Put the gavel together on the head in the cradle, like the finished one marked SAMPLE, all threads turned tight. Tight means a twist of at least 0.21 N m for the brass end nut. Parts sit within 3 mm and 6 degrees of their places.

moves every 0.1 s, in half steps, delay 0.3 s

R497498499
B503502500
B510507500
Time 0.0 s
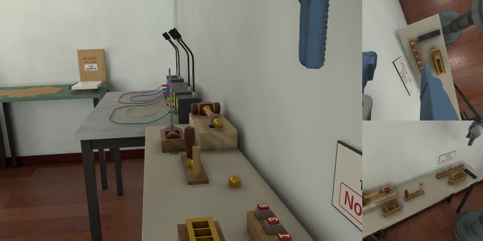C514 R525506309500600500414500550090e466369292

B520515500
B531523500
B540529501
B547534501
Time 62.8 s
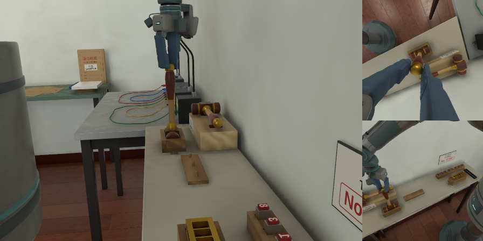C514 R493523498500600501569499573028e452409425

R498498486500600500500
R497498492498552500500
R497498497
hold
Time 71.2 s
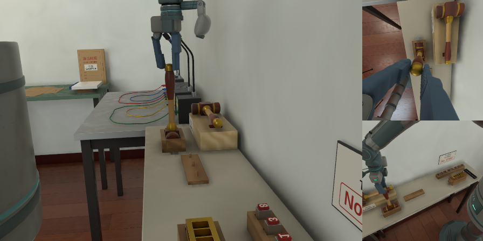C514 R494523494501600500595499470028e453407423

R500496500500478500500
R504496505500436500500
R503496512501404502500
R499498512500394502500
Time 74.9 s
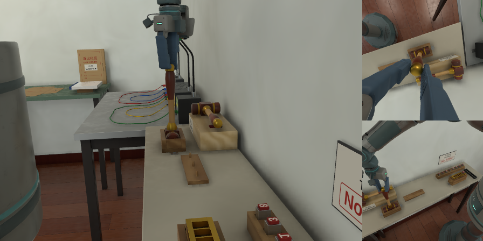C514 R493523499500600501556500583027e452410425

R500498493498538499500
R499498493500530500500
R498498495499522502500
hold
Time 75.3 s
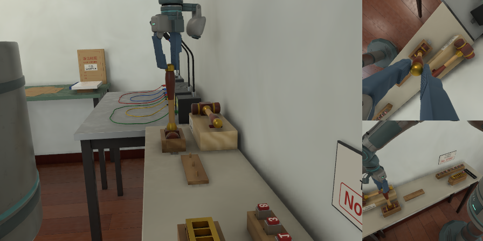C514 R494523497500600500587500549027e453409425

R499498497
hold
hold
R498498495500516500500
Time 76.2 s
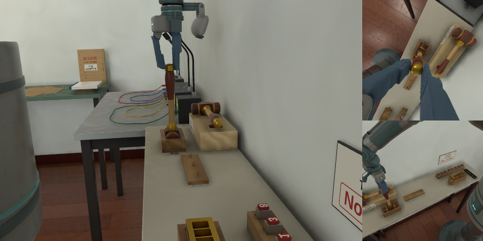C514 R494523496500600500596500527028e453409424

R499498498500504502517
hold
hold
hold
R498496498500500500500
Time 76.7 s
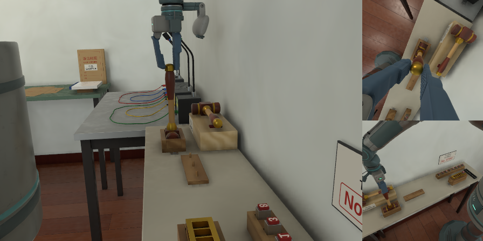C514 R494523496500600500597500523028e453409424

hold
R498490498
R502476498
R503456497
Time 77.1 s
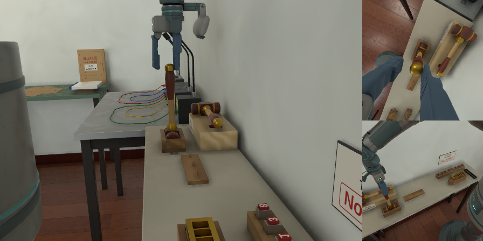C514 R494523496500600500598500522045e453409425

R498434491
R485432474
R471444453
R461464434
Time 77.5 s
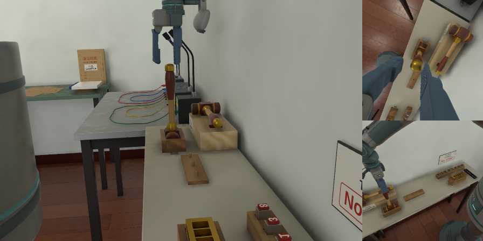C514 R495517496500600500598500522045e453407423

R455474425
R458482431
R468488448
R482494469
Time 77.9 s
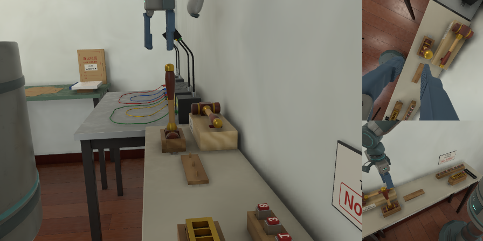C514 R489507486500600500598500522045e449394416

R492496488
R497498495
hold
hold
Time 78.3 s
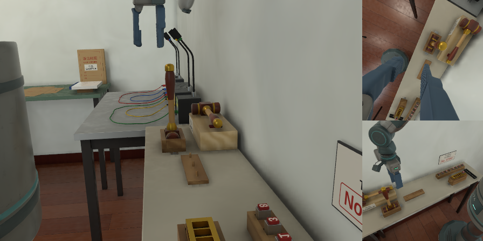C514 R483505477500600500598500522045e445385410

hold
hold
hold
hold
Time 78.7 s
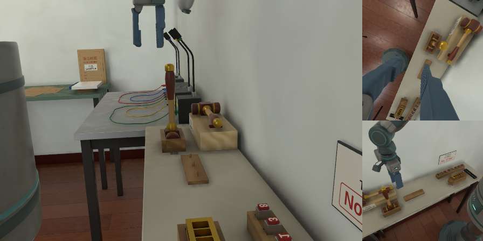C514 R483506477500600500598500522045e444385409

hold
hold
hold
hold
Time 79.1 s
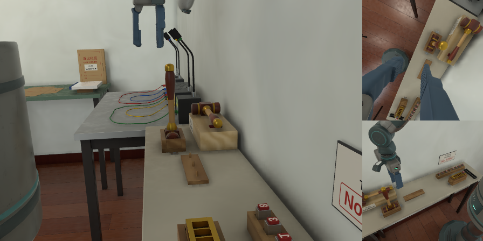C514 R483506477500600500598500522045e444385409

done
